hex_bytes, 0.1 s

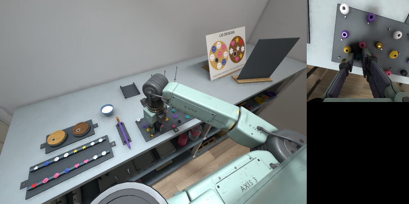R 8 503 329, 0 100 0, 74 0 67, 19. Base. Head -28 45. Camera 523, 0 71 71, 100 0 0

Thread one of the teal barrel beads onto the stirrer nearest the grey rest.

800800800800800800ECC800800800800800
